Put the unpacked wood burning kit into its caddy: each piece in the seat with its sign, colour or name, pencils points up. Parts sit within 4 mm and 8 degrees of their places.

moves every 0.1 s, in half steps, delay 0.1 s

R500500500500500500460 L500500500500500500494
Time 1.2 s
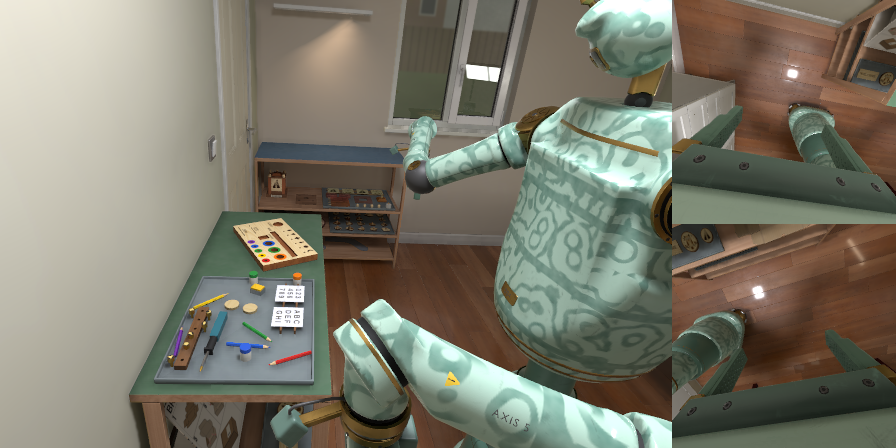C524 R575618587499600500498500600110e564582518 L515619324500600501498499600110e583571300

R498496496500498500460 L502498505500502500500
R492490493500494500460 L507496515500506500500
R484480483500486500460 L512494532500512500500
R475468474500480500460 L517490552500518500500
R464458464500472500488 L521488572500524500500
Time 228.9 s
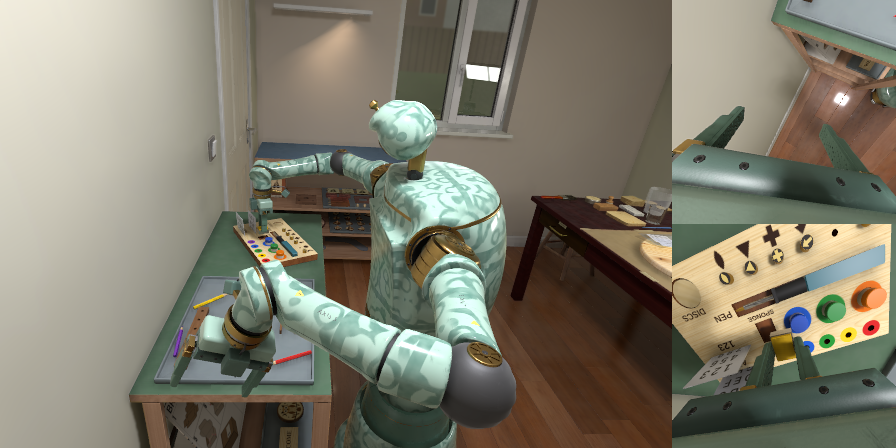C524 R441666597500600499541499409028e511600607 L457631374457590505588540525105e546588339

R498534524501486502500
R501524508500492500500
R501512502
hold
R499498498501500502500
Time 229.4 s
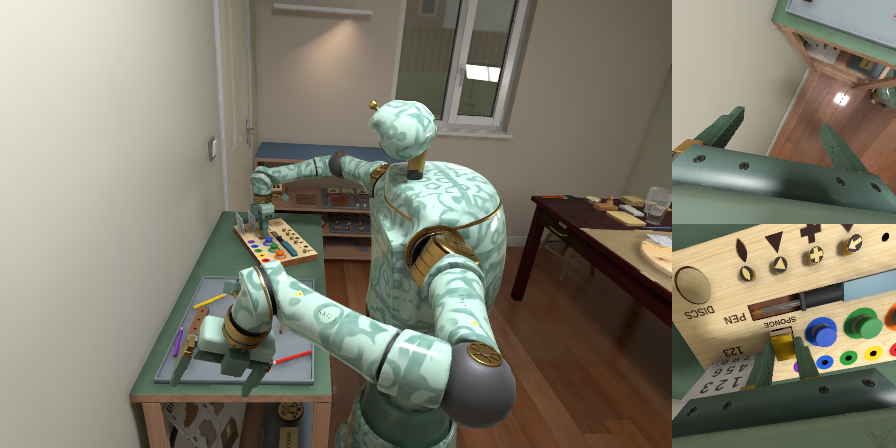C524 R440673602500600500549500413028e510602606 L457631374457590505588540525105e546588339

hold
hold
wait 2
R502502499
R504504499498500501500
R504504499
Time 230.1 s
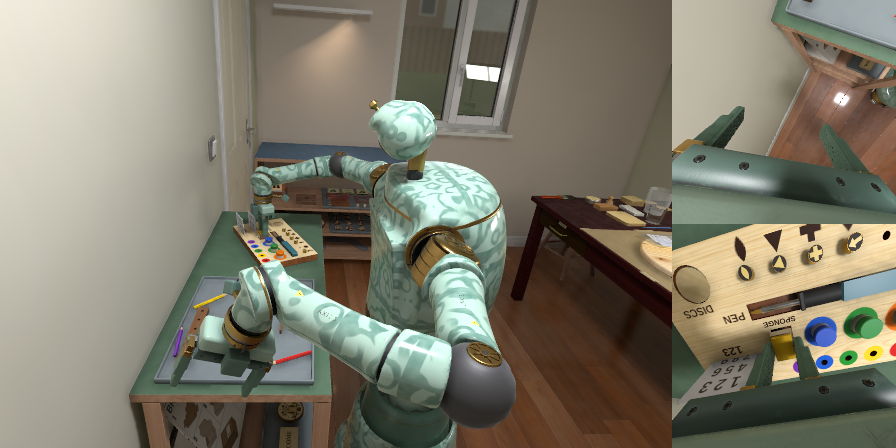C524 R440673601500600500549500413028e510602606 L457631374457590505588540525105e546588339

R502506499
R500506500
R500506500
hold
hold
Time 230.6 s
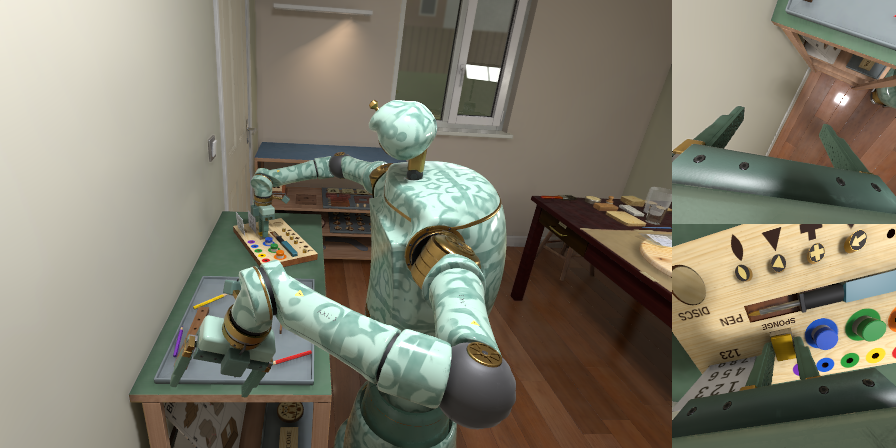C524 R440675602499600499549500413028e511603606 L457631374457590505588540525105e546588339

hold
R502504499
R502508499499500498508
R500506500
R499502498500500500500
hold
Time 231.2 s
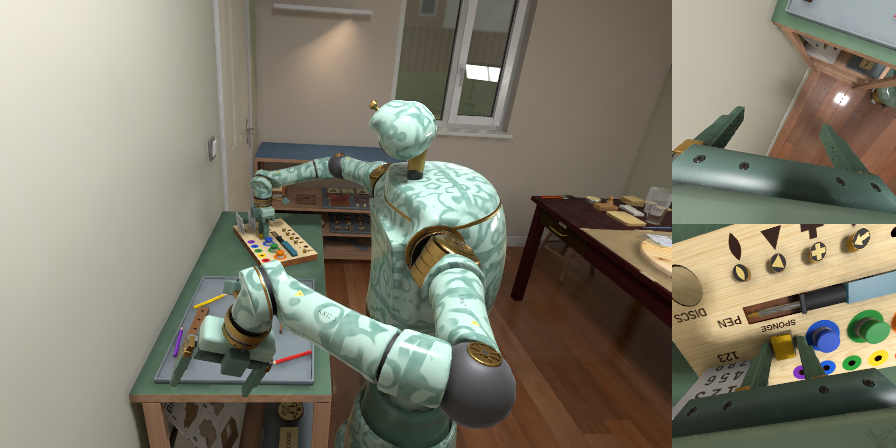C524 R440676602500600499549499413036e510603606 L457631374457590505588540525105e546588339

hold
hold
R501488502
R501474497
R502464476
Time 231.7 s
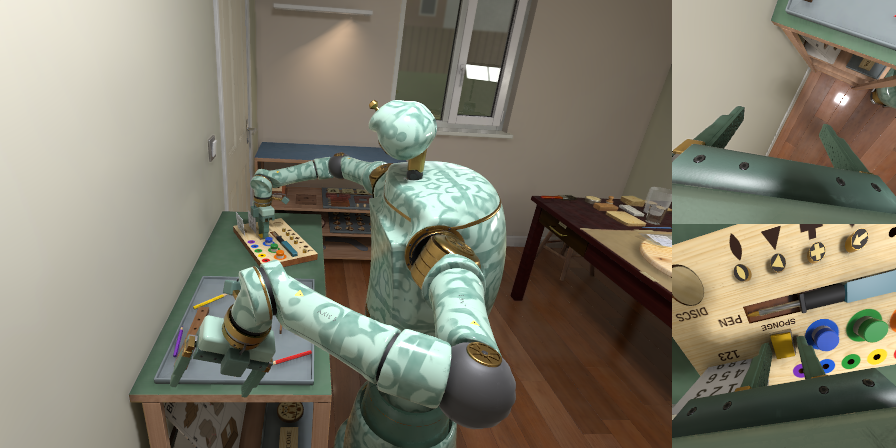C524 R440675601500600499549499413036e510603606 L457631374457590505588540525105e546588339

R504460452500500500518
R507472423
R508490404
R509500395
R509504393
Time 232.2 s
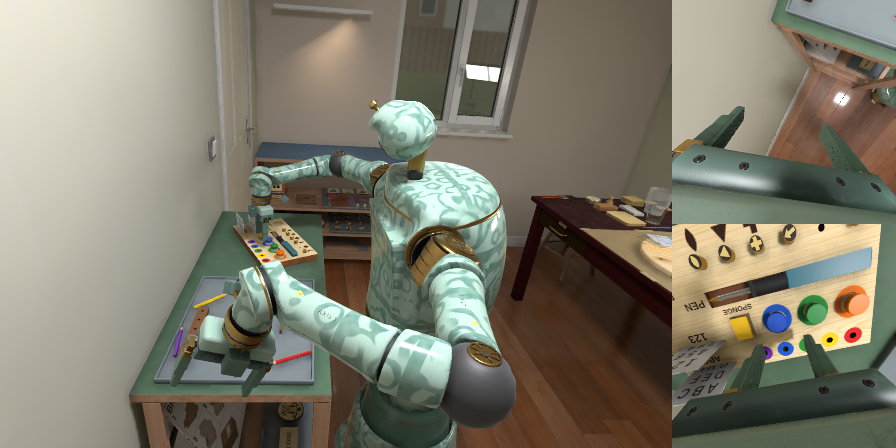C524 R442668583500600499549500413054e510601606 L457631374457590504588540525105e546588339

R509506393
R509506393e460508476
R509504393
R509504393
R509504393
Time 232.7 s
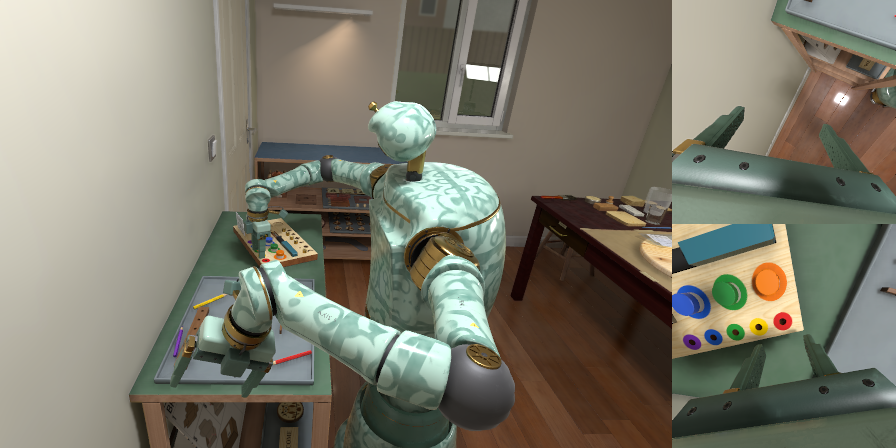C524 R444670553500600500549500413054e500604600 L457632374457590505588540525105e546589339

R511504392
R509506393
R509506393
R509506395
R509504395
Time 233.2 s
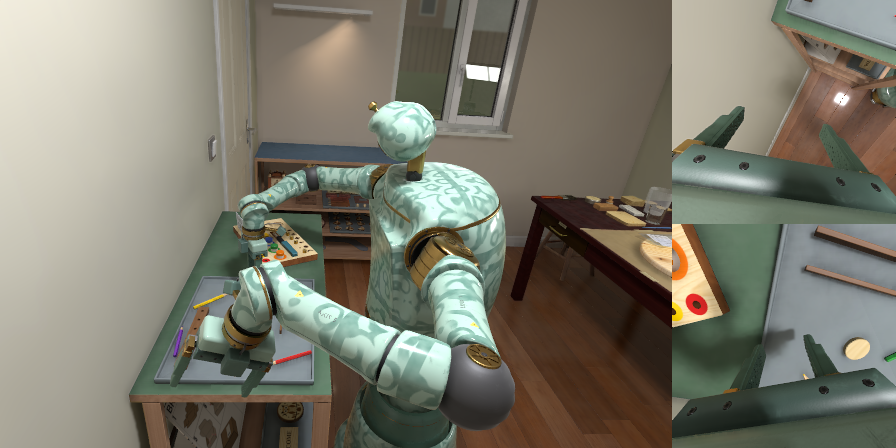C524 R446672520500600500549500413054e483610582 L457631374457590504588540525105e546588339

R508504397
R508506402501500502500
R507510417
R507512436
R506514462
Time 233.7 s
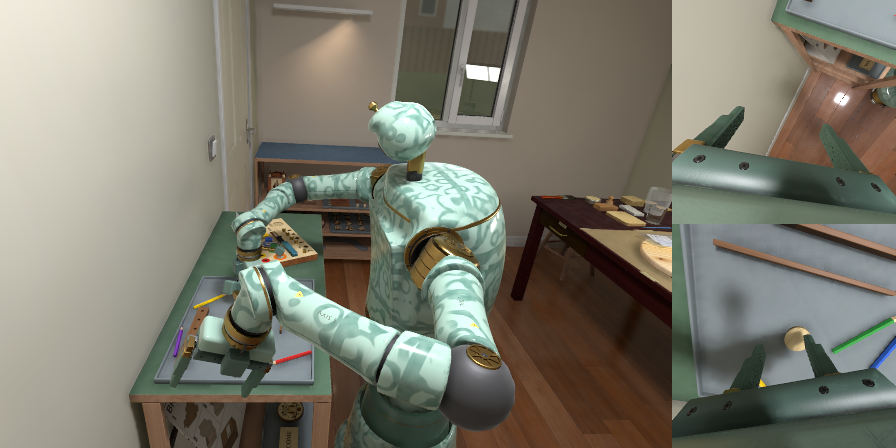C524 R448674497500600501549501413054e474613565 L457632374457590504588540525105e546588339

R502514482
R500508494
hold
hold
hold
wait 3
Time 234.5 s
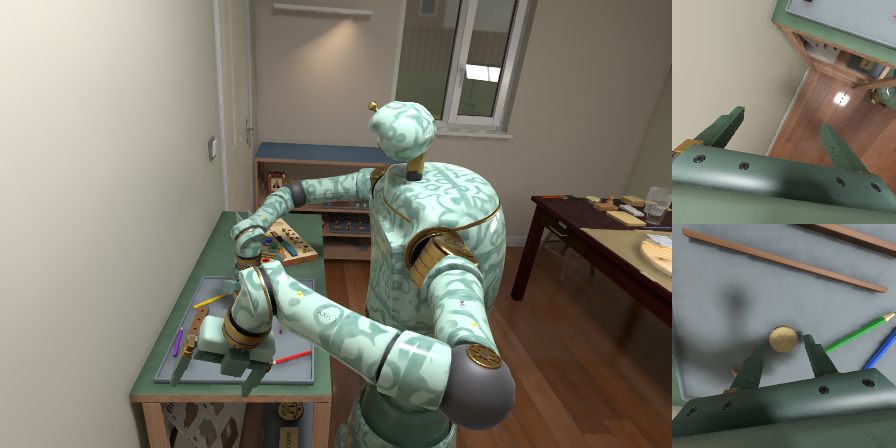C524 R448676493500600500549500413054e473615560 L457631374457590505588540525105e546588339

R500504500
R500510500
R501514502
R501516502
R503514501
R502508499
